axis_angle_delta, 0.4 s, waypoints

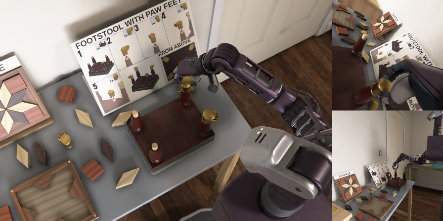R 516 -80 204, 1 1 -100, 70 71 1, 26, tips 12 19 104, 21 57 105, 4 58 104, -9 36 47, -18 35 43. Base. Camera -5 238 1314, 38 -18 -91, -44 -90 -1

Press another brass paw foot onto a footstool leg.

position: 0.0 0.0 0.7; rotation: -0.10 0.69 0.72 0.8; gripper: 1.1; thumb: 0.3 2.6 -0.8; index: -0.3 -1.3 -0.4; middle: 0.1 -1.2 -0.4; ring: 0.0 0.0 0.0; little: 0.1 -0.1 0.1
base: 0.0 0.0 0.0
